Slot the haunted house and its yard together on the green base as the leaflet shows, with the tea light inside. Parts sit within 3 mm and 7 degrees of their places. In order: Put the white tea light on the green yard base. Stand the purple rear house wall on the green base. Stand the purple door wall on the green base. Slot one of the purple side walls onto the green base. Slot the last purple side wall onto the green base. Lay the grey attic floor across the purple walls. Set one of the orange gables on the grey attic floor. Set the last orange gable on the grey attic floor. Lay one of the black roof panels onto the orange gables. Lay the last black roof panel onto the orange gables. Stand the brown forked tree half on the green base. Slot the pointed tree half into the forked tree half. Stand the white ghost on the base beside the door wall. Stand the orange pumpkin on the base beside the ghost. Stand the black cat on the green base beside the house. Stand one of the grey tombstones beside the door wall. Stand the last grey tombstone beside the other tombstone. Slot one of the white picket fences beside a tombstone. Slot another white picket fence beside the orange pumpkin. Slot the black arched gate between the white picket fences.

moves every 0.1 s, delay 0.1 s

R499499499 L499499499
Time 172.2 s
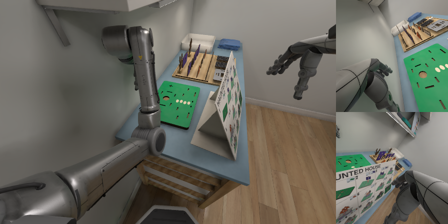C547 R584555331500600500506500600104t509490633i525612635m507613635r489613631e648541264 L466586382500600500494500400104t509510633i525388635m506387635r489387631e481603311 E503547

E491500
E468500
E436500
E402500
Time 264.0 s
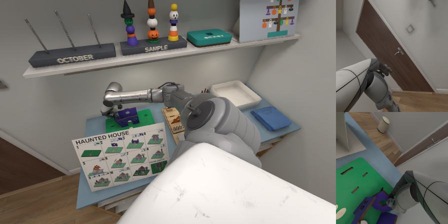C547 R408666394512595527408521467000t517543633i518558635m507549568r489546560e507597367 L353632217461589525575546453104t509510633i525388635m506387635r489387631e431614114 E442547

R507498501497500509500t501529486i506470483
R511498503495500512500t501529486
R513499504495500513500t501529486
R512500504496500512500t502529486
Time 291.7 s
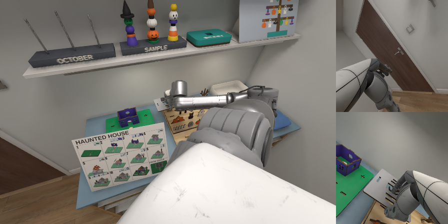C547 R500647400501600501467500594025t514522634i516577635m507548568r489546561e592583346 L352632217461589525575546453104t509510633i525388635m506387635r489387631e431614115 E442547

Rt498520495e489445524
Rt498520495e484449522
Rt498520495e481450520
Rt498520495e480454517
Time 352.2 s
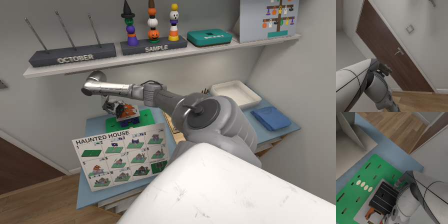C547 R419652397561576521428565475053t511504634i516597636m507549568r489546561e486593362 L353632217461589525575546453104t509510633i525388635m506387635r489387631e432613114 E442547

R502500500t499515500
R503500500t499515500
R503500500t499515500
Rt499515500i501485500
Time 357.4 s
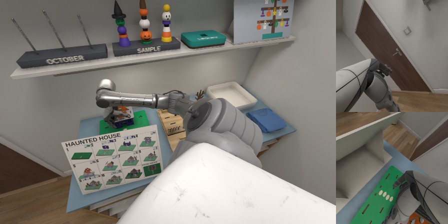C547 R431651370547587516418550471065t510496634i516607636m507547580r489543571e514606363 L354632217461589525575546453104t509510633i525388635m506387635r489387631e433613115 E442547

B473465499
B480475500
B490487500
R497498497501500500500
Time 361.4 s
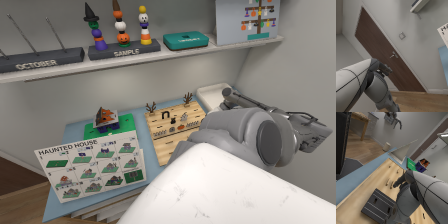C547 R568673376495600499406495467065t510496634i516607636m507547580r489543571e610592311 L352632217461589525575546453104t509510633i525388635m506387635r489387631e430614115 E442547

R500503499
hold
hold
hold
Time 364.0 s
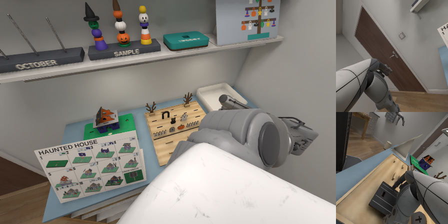C547 R568684375497600499406496467053t511504634i517600636m507547580r489543571e607598312 L352632217461589525575546453104t509510633i525388635m506387635r489387631e430614115 E442547

Rt500505500i500496500m500500499r500500499
Rt500511501i500489501m500500496r500500497
Rt500515500i500485501
Rt500514500m500500496r500500497
Rt500515499i501485500m500500497r500500497
R500498500t500514500m500500497r500500497
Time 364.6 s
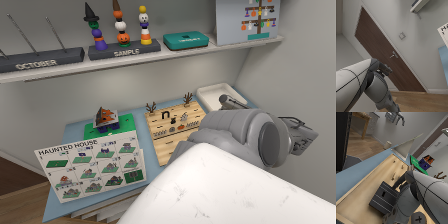C547 R568684375497600499406496467051t511505634i516598636m507547576r489543568e607598312 L352632217461589525575546453104t509510633i525388635m506387635r489387631e430614115 E442547

R500488500500500501500t500514500m500500497r500500497
R500476499t500515500i500486500m500500497r500501497
R501463498499500503500t500516500m500500497r500501497
R501452500499500505500t500516500m500500497r500501497
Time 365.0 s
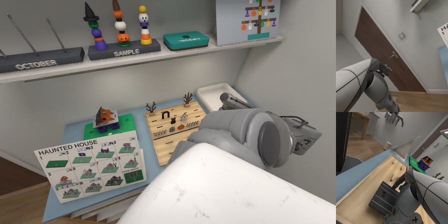C547 R568679375496600499406496467052t511505634i517597636m507547572r489544564e609595311 L352632217461589525575546453104t509510633i525388635m506387635r489387631e430614115 E442547

R499446502497502506500t500516500m500500497r500501498e513474497
R497446505496506507500t500515500m500501498e511476499
R494452509495511507500t500515500m500501498r500501499
R492461512495515506500t500515500m500501499r499501499
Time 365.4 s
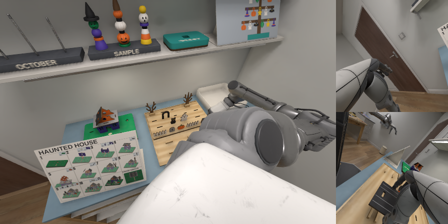C547 R568658376488599496405488471051t511505634i516598636m507547569r489545561e614585309 L352632217461589525575546453104t509510633i525388635m506387635r489387631e430614115 E442547

R491473514495517505500t500515500
R490483515495518504500t500515500
R489490515495518503500t500515500
R489493515495518503500t500515500
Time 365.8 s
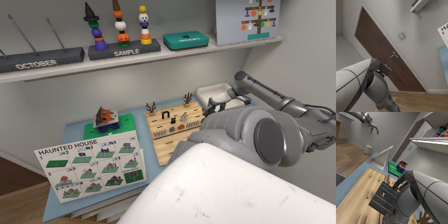C547 R564645382480598493402480496052t511505634i516598636m507548568r488546560e615582309 L352632217461589525575546453104t509510633i525388635m506387635r489387631e430614115 E442547

R490496514495518502500t500515500e500500500
R490499514495518502500t500515500e501498500
R488500513495518502500t500515500
R487500513495518502500t499515500
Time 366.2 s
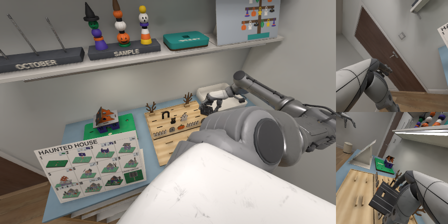C547 R559644389475596490405478523052t511505634i516598636m507548568r488546560e615582309 L352632217461589525575546453104t509510633i525388635m506387635r489387631e430614115 E442547

R485500512495518502500t499515500
R484500511494518502500t499515500
R482500510494517502500t499515500i501486501
R480501510494517501500t499515500e499499503
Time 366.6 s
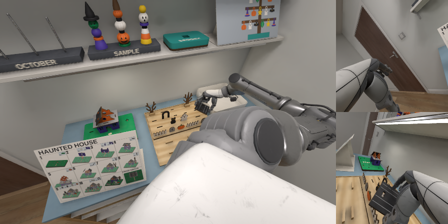C547 R552644394470595488416479549052t511505634i516598636m507548568r488546560e615581310 L352632217461589525575546453104t509510633i525388635m506387635r489387631e430613115 E442547

R478501508493517501500t499515500e497505502
R476501507493517502500t499515499
R473501505493517503500t499515499
R471501503492517503500t499515500
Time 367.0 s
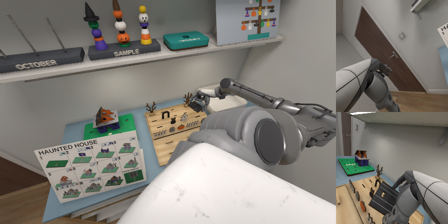C547 R543645398465592486431484571052t511505634i517598636m507548568r488546560e614582312 L352632217461589525575546453104t509510633i525388635m506387635r489387631e430614115 E442547

R468501502492516503500t499514500
R465501500492516503500t499514500
R461501498491515504500t499515500
R459501497490515504500t499515500
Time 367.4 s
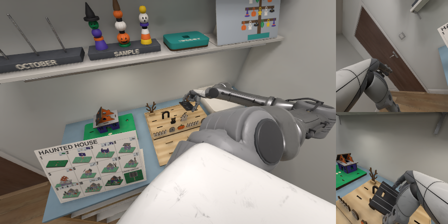C547 R530645400457589484451492587052t511505634i517598636m507548568r488546560e613580317 L352632217461589525575546453104t509510633i525388635m506387635r489387631e430614115 E442547

R458502497490515503500t499515500
R458501498490515503500t499515500
R458501498490515503500t499515500
R458501497489515502500t499515500
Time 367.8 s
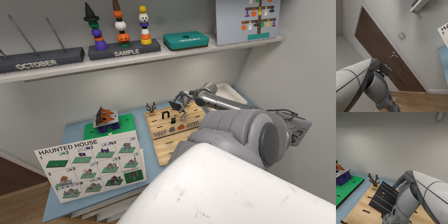C547 R511646399449584481471504596052t511505634i517598636m507548568r488546560e604597319 L352632217461589524575546453104t509510633i525388635m506387635r489387631e430614115 E442547

R458501497489515501500t499515500
R457501497489514501500t499515500
R456501497489514500500t499515500
R456501497488514499500t499515499
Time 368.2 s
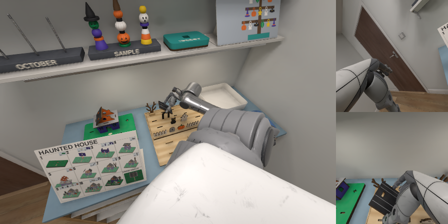C547 R493647398442579479492520598052t511505634i517598636m507548568r488546560e590613324 L352632217461589524575546453104t509510633i525388635m506387635r489387631e430614115 E442547

R456501496488514498500t499515499
R456500496489514496500t499515500
R455500497489514496500t499514500
R455500497489514496500t499514500
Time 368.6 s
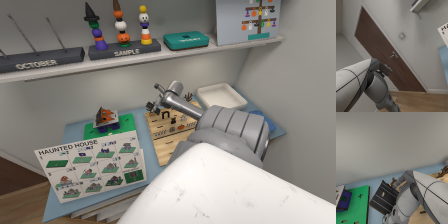C547 R474648397440577478514537592052t511505634i517598636m507548568r488546560e571622333 L352632217461589524575546453104t509510633i525388635m506387635r489387631e430614115 E442547

R455501497489514496500t499515500e448505524
R455501497489514496500t499515500e448501523
R456500497489514496500t499515500
R456500497489514496500t499514500
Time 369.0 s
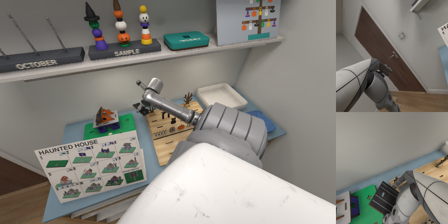C547 R454649396439576478535550579052t511505634i517598636m507548568r488546560e549625342 L352632217461589524575546453104t509510633i525388635m506387635r489387631e431614115 E442547

R455500497489514496500t499514500
R455500497489514496500t499515500
R455501496489514496500t499515500
R456501496489514496500t499515500
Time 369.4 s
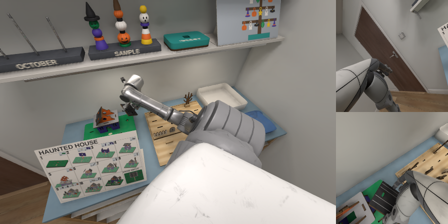C547 R435649395439576478553560561052t511505634i517598636m507548568r488546560e523625346 L353632217461589524575546453104t509510633i525388635m506387635r489387631e431614115 E442547

R455501497489514496500t499514499e442485503
R455501497489513496500t499514499e444481503
R460502497491512497500t499514500
R467503496493510497500t499514500
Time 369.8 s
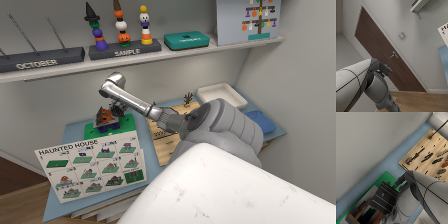C547 R415650394439576477567564537052t511505634i517598636m507548568r488546560e499620347 L353632217461589525575546453104t509510633i525388635m506387635r489387631e431614115 E442547

R481502497496506498500t499515500
R493501499t499515500
R499500499t499515500
R500500499t499515500
